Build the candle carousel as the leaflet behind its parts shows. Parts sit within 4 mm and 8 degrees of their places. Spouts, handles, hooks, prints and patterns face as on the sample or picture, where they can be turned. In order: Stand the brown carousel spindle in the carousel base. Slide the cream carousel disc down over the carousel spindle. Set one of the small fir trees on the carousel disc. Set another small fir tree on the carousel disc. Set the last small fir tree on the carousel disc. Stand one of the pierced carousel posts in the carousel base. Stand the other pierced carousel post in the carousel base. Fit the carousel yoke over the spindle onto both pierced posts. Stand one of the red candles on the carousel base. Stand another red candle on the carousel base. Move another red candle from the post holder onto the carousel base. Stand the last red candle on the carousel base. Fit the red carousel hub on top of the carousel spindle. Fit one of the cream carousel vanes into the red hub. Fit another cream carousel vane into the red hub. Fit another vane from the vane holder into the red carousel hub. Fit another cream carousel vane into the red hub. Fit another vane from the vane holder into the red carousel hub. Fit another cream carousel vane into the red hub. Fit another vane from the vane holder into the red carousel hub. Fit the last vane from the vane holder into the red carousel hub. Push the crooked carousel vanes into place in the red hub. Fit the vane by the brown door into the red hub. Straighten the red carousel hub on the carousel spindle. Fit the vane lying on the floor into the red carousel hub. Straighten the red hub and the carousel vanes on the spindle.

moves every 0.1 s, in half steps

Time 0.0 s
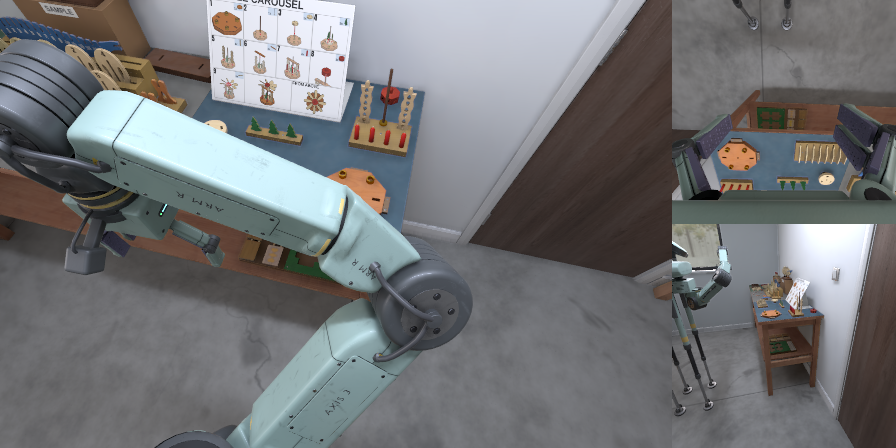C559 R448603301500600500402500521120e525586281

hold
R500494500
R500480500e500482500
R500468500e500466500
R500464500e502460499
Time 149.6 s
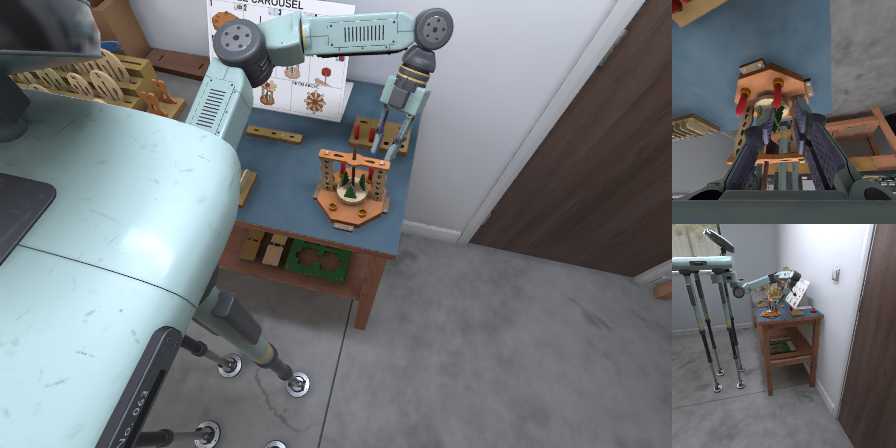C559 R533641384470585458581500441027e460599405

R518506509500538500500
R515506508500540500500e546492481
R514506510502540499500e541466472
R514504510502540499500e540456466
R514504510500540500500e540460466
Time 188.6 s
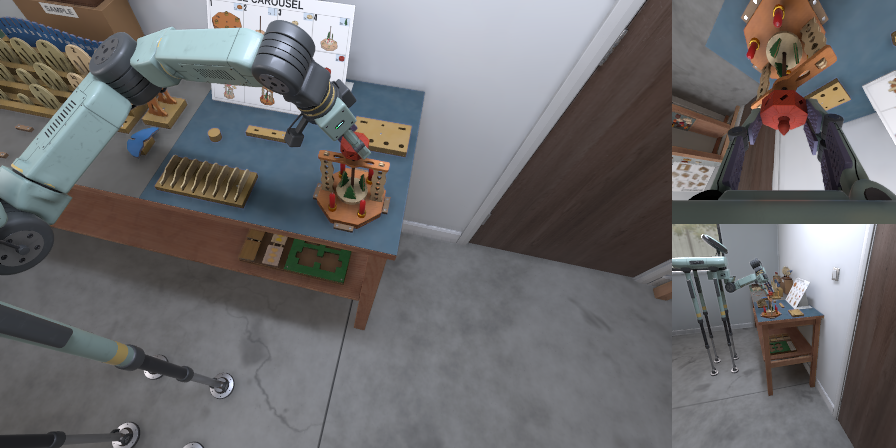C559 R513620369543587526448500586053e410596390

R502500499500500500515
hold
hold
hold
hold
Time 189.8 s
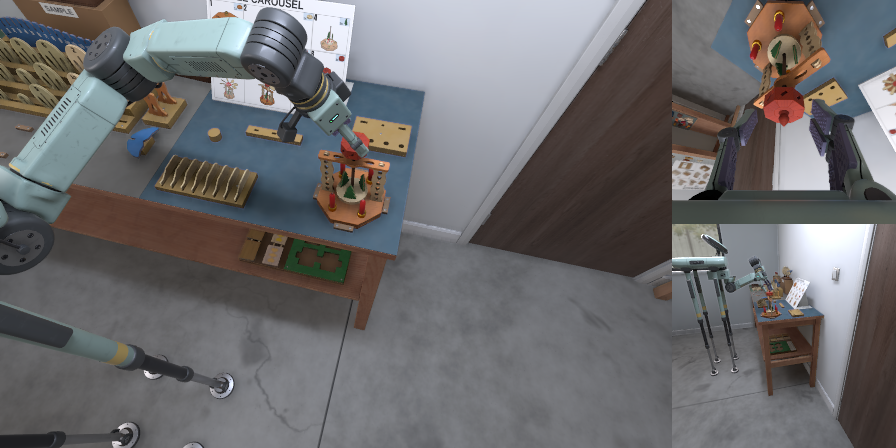C559 R510614367543587526448500585068e409594390

R449480498496494508460e482492508
R433510507492488513460
R432532516485482519460
R438536516482478523460
R442538515481476525500
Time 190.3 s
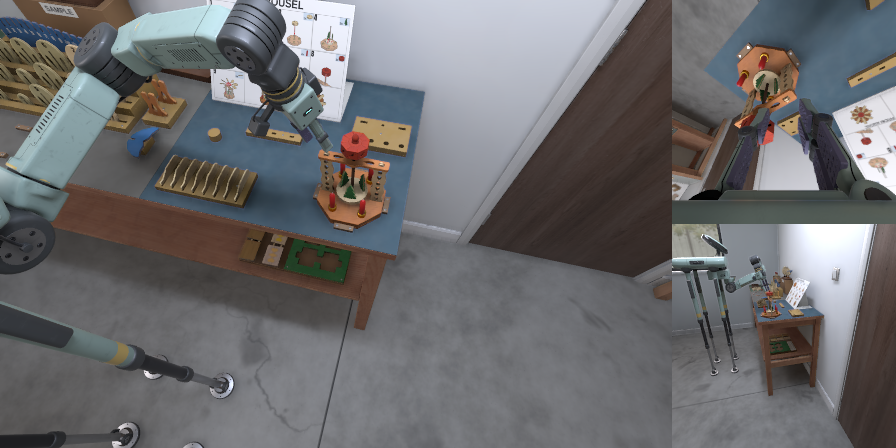C559 R494618370527594521437501577033e403594394

R444538514481476525500
R444536514480476523500e477500514
R444536514480476521500e469494514
R444534514477478520500
R444536514477478520500e466510519
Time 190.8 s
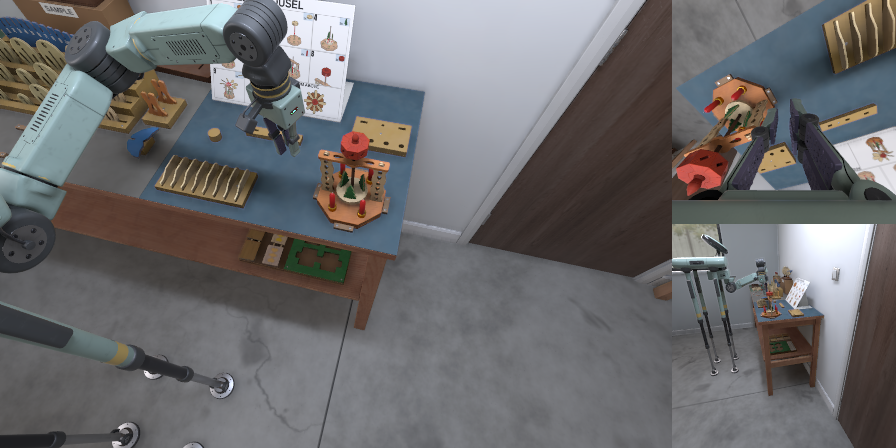C559 R479628373505600506422501562015e397596398

R444534514476478518500e460502519
R443534512476476516500e459510522
R443534512474476517500e457524524
R445534513473478515500e452518522
R445534513475478514500e447510519
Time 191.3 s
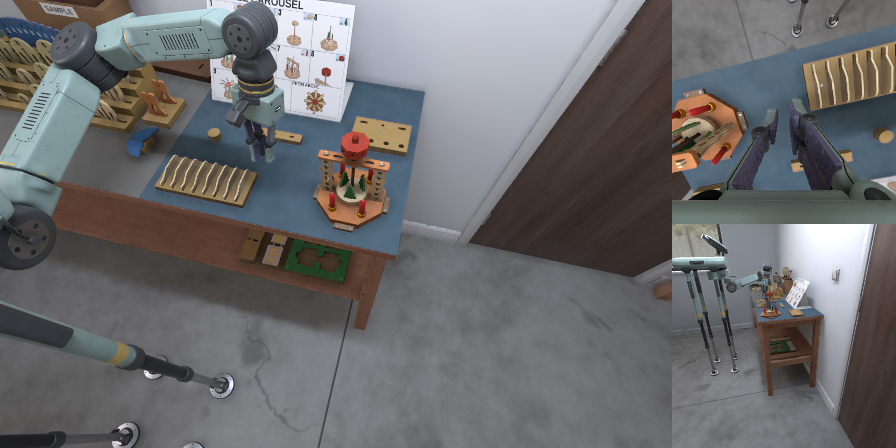C559 R465637377492598483410501544015e385599404

R445532513475478512500e444518520
R445534513473476513500
R447536513474478510500
R449540512477482507500
R455542510483488506500
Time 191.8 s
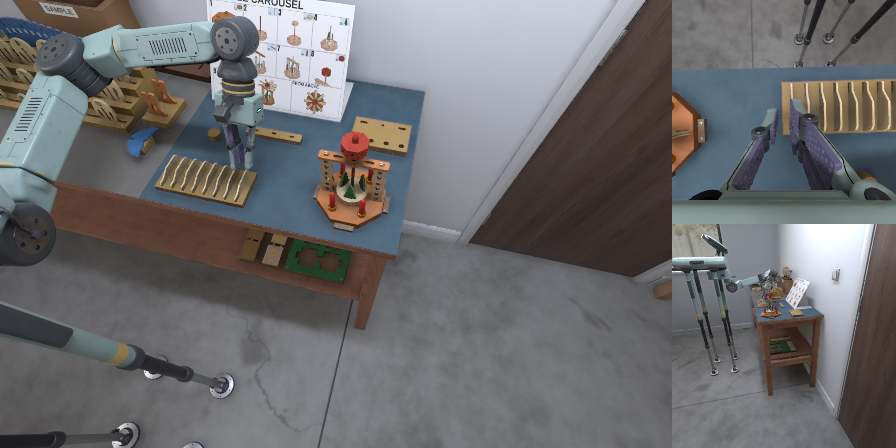C559 R451647380489591460404500526015e370608409

R471538507490494503500
R489528504
R498516501
R500508500
hold
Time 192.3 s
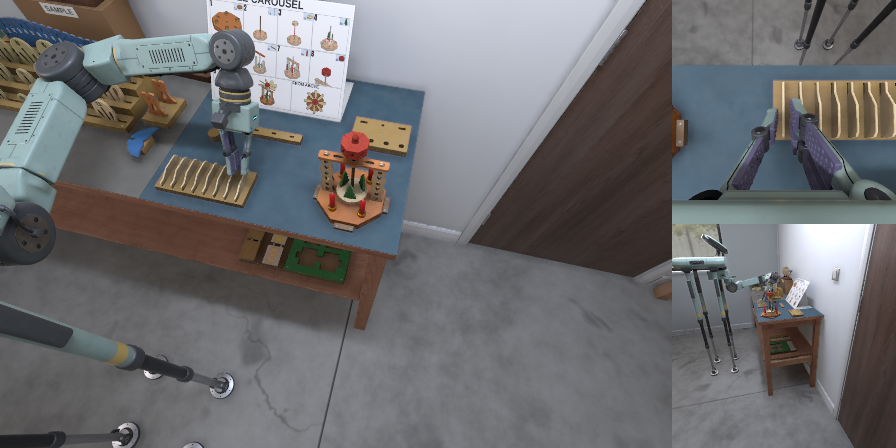C559 R448652380489590457403500525015e366613410

hold
hold
R500508500
R500516500
R500528500
R500534500
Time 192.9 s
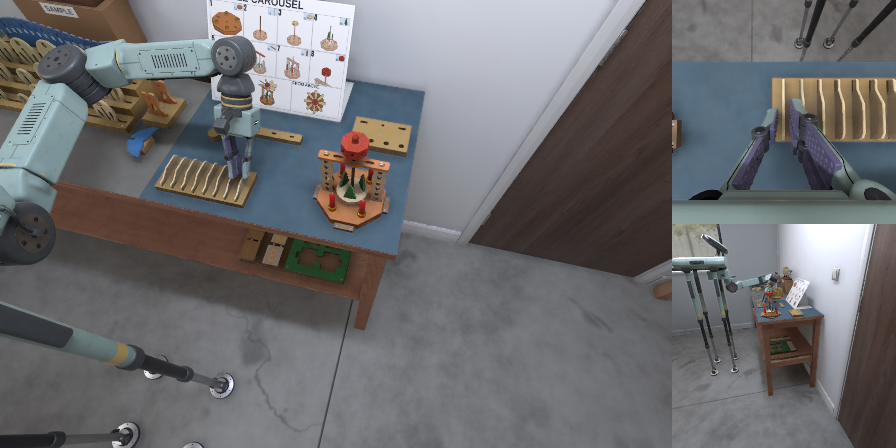C559 R448656380489590457403500525015e366614411

R499530498
R502520499
R502512499
R500506500
hold
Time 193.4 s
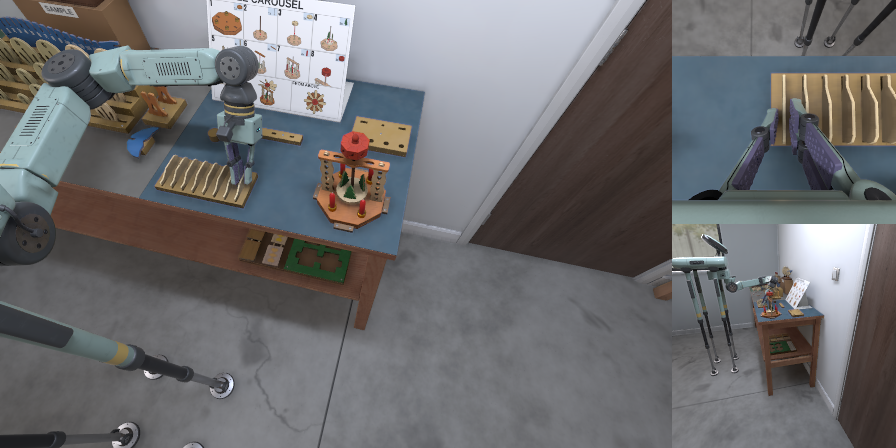C559 R448660380489590457403500525015e365617411

hold
R500500500500498500485
hold
R500502500500500500500
hold
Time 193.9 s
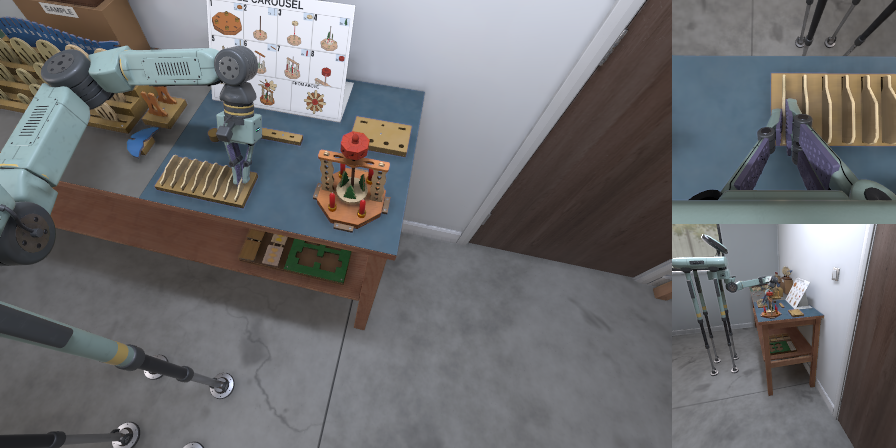C559 R448660380489590457403500525004e365617411

hold
hold
hold
hold
hold
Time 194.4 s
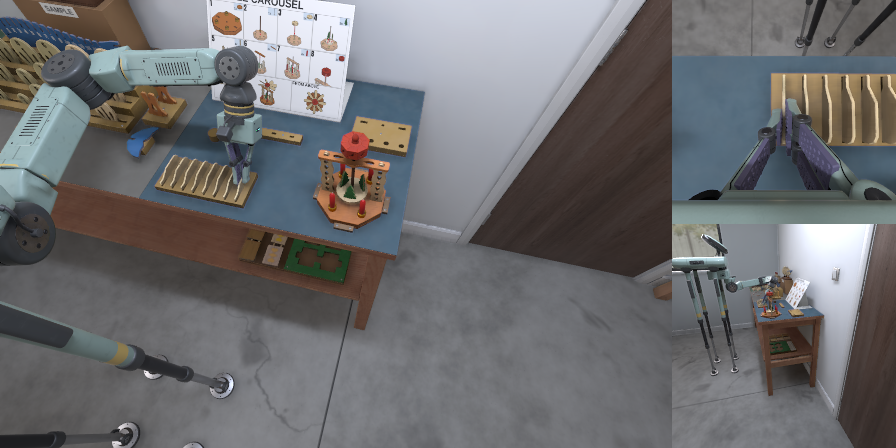C559 R448660380489590457403500525003e365617411

hold
R500488500
R503472501
R518452505499498498500
R537440509500492494500
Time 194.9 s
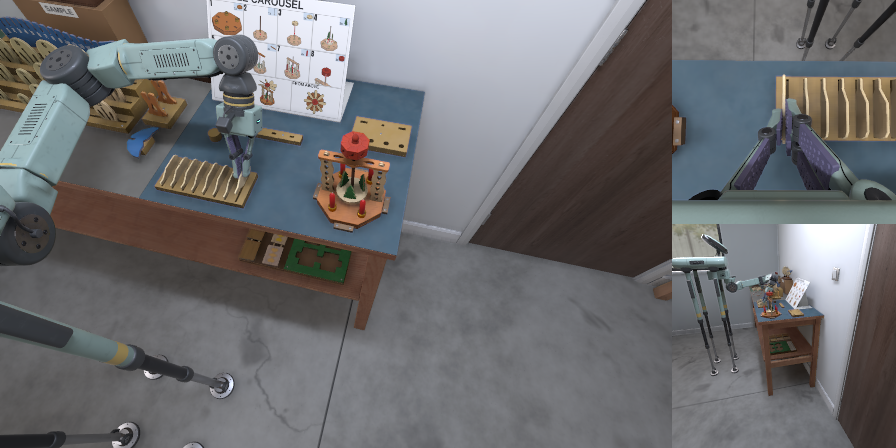C559 R451653381491590457403501523003e367615411

R548446512497484484500
R550458513496478476500
R551464515495472472500e477496501
R553464514497472472500
R553464514499472471500
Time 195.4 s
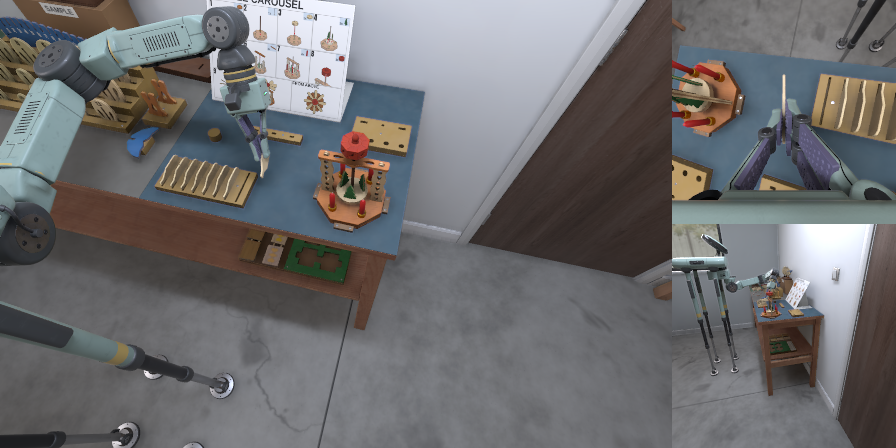C559 R464642385519588456403522502003e366612410

R551464515501472470500
R552464517502472472500
R551462515502472472500
R551464515503472472500
R551464515506472473500
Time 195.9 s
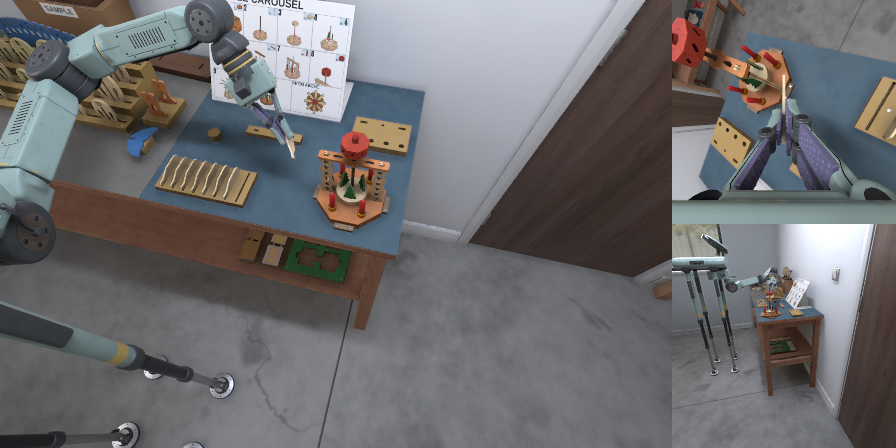C559 R478633389550580466413546479003e361612410

R551464515508472472500
R552462517510472472500
R550464518510472474500
R550464513511472475500
R553468502510476478500
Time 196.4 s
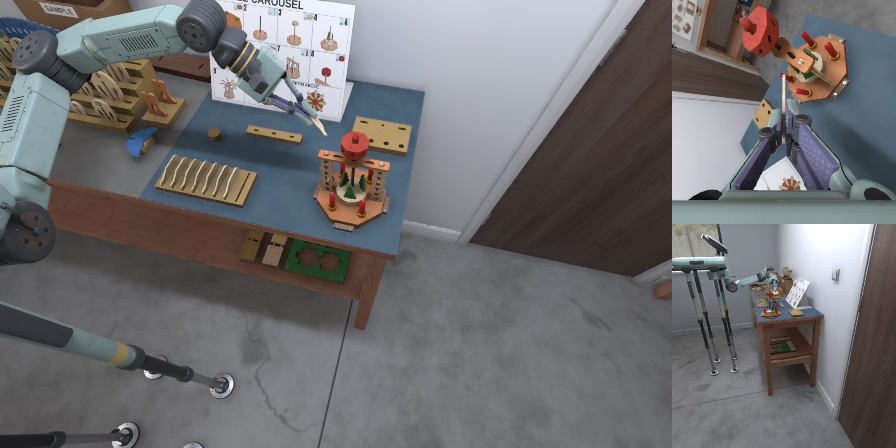C559 R491623392573567489434566465003e360606409

R551472488509482482500
R538484481
R522494478
R510500486
R504502492
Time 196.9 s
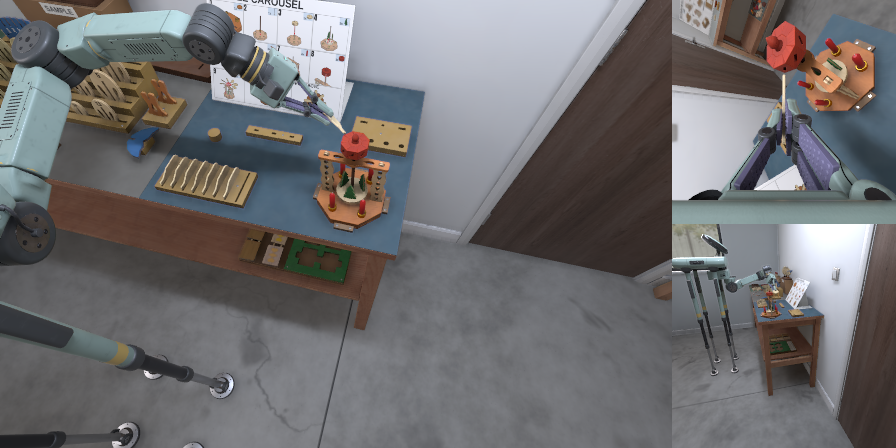C559 R498620388577563495439571463003e364601408

hold
hold
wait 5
R503500497502498499500
R504500494
R505500490
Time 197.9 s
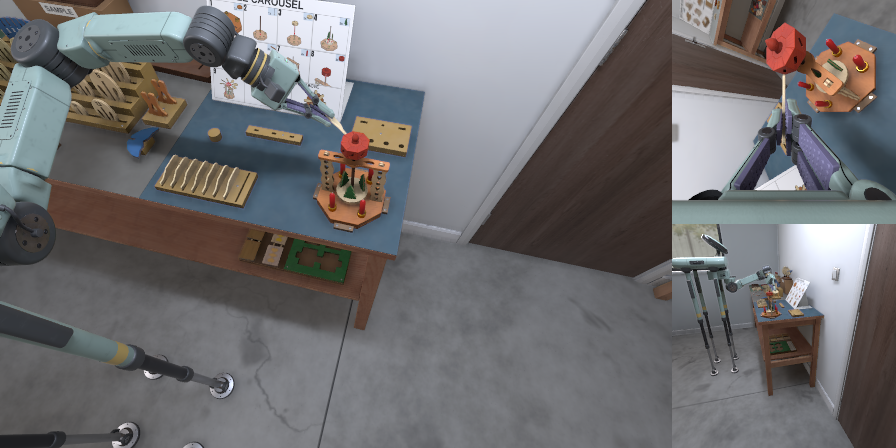C559 R499620388577563496440571464003e365600408

R504500492
R504500492499500498500
R504500494
hold
R501500497
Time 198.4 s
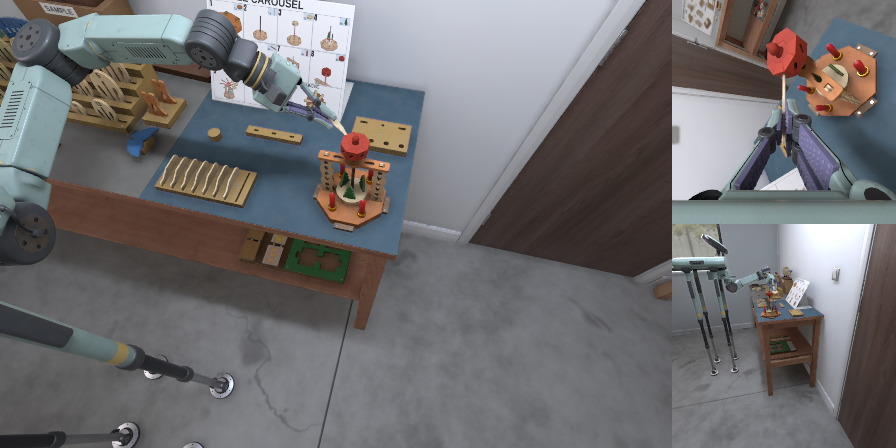C559 R500620386578563496440572463003e366600407

hold
hold
hold
R504496492506502504500
R508492485511504507500
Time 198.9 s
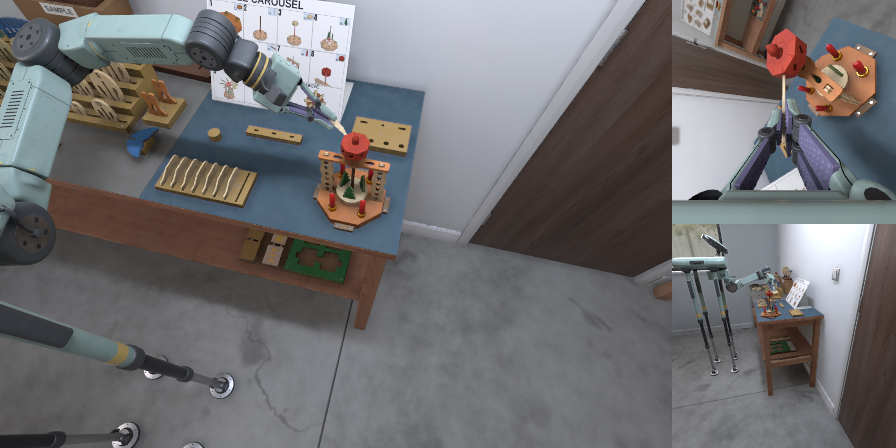C559 R500620385577564496439571465003e367599407

R508494485
R505498490
hold
R501500497
hold
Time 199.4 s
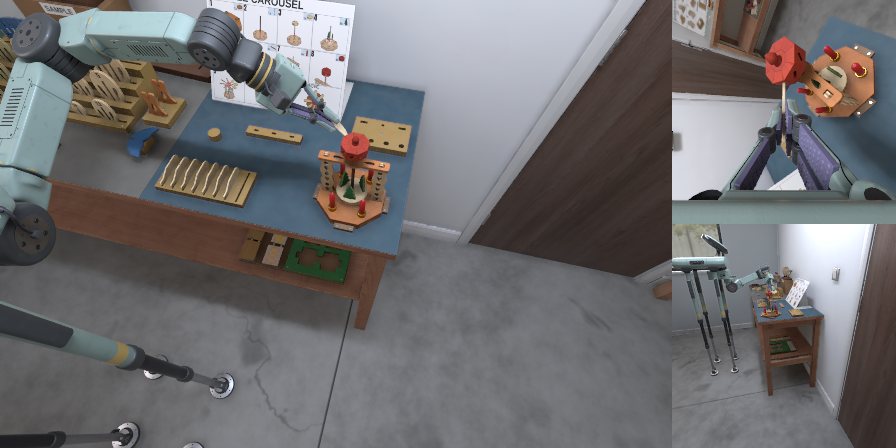C559 R501619383576565498438571468003e369596406

R499500498502500499500
hold
hold
hold
hold
R500500500497500499500
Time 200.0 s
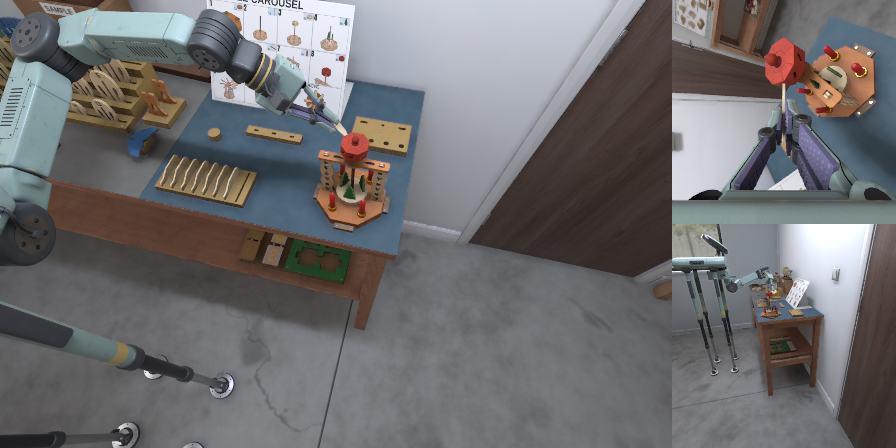C559 R501619383576565498438572468003e369596406

R501500497497500497500
hold
R499500498
hold
hold
hold
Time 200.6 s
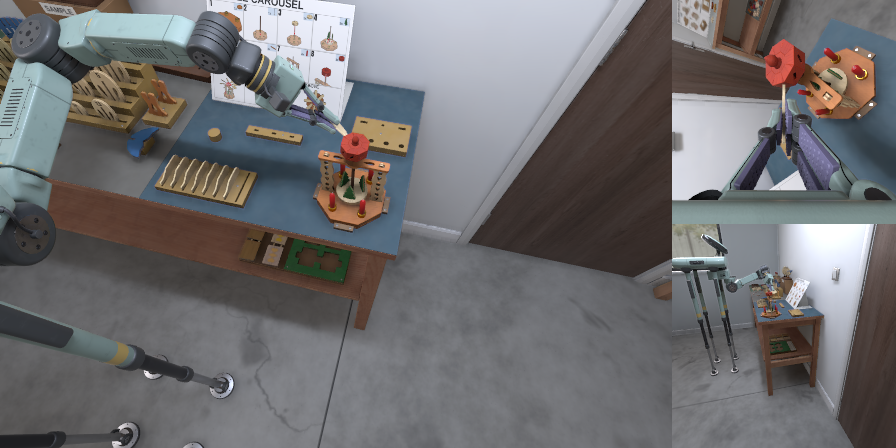C559 R501619382577564497439572468003e368597406

R497500497500492500510e498500501
R493500492499484498508e497494499
R489500487499476498500e501488496
R487502485500468500500e509490495
R486502482500464500500e522494495
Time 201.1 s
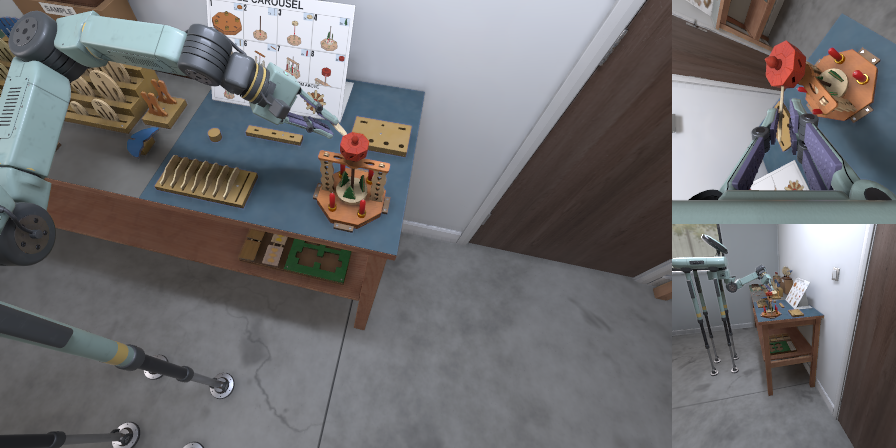C559 R499620380577564510445572458014e369595406

R487500479500464500500e530496495
R489500478499462498500e540498493
R489500478499462498500e548498491
R491500478499462498500e559500487
R495500477500462500500e567504485
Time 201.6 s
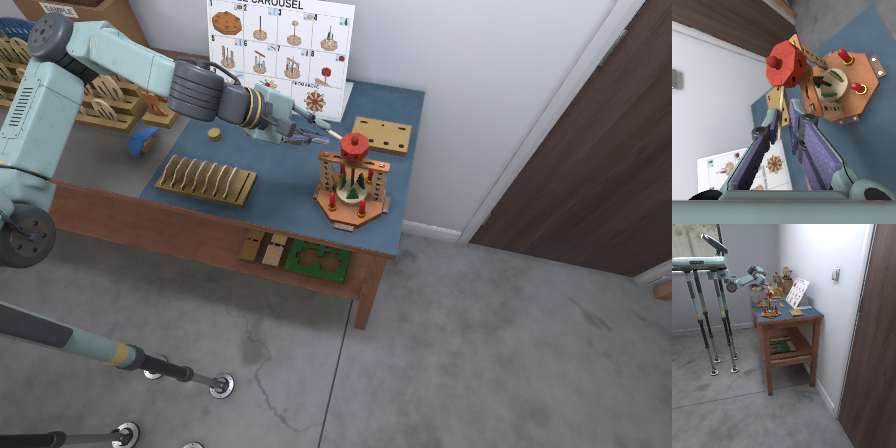C559 R496619375570563535464573442014e379595404

R496502476500462500500e573502479
R498502475500462500500e571488471
R498502475500464500500
R499500477500466500500
R500500481500472500500
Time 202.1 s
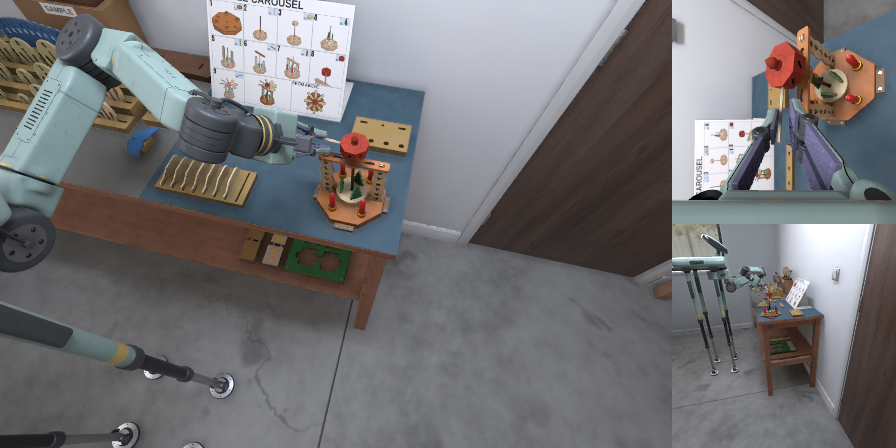C559 R495620368555562555485573433014e396592396

R500500487500480500500
R500500494500488500500
hold
R501498502
R501496504
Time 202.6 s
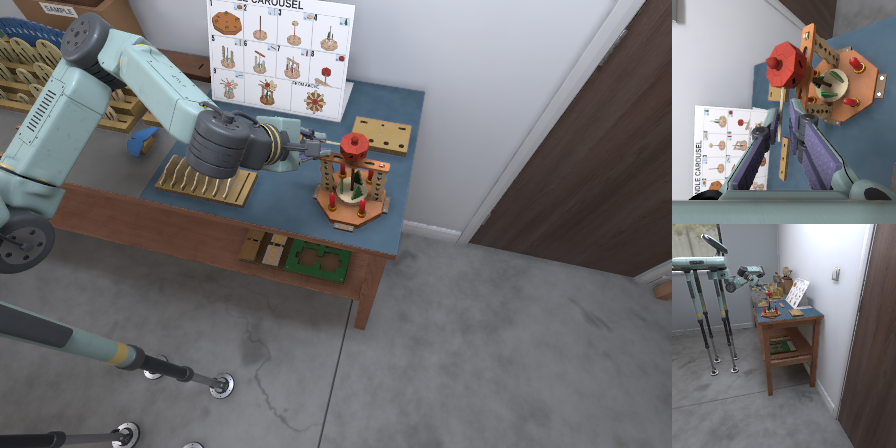C559 R496620367549562561492573432014e401590393

hold
hold
hold
R493492492
R486482483
R472472473
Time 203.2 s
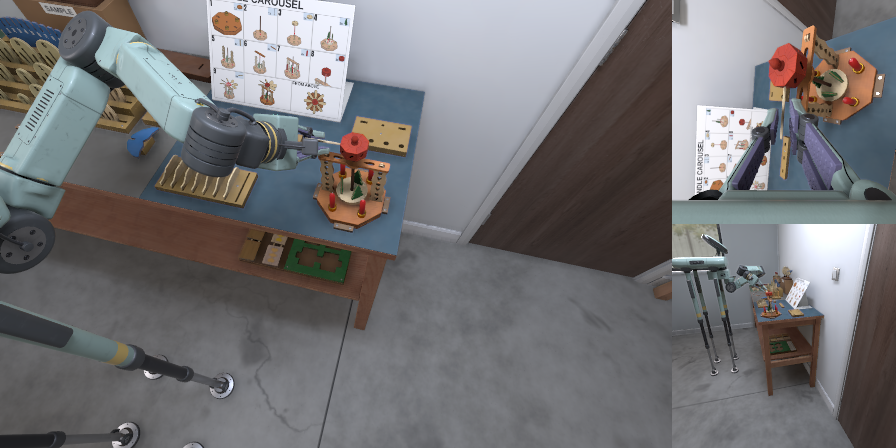C559 R494617366550562560492573432014e401588392

R461470471500502500500
R456490487494512502500
R451514505488522502500
R457528516484530503500
R467526515485534505500e431566554
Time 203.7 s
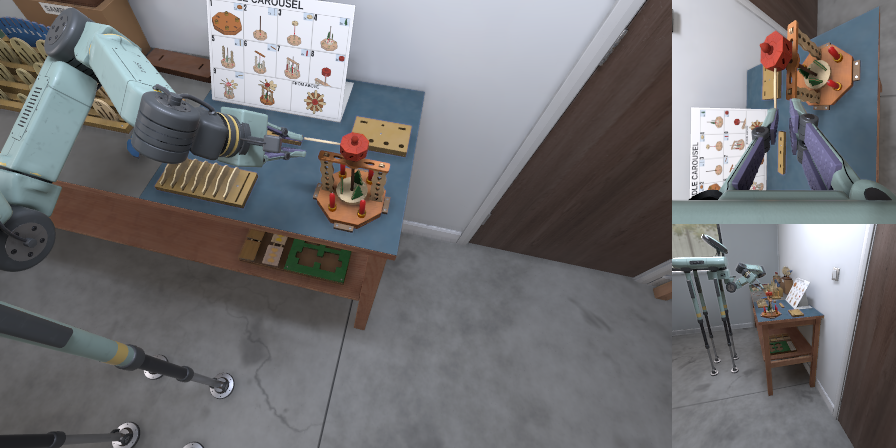C559 R483617363557566549481568429014e389592400

R473524513485534505500
R473522513485534505500
R471522514485534507500
R471524514486536509500
R472524511486534509500
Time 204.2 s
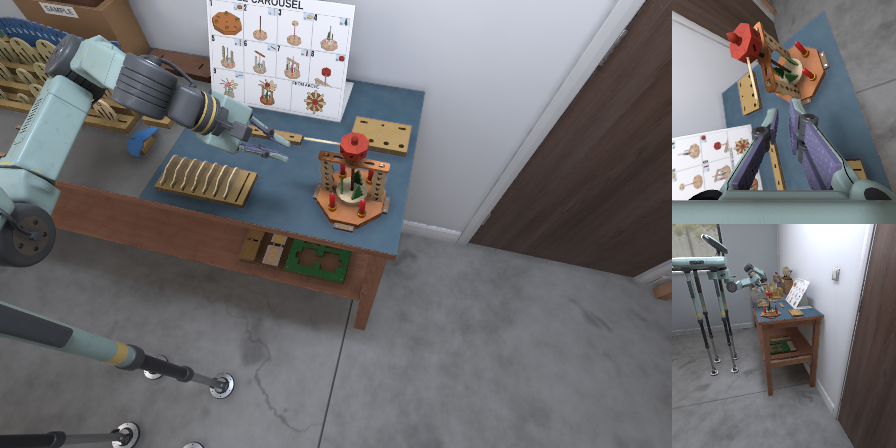C559 R476623367564574520455557431014e372610409

R470524512487534511500
R471522514487534513500
R471524514487536513500e473560507
R471524514487534513500e483556506
R469524514490534514500
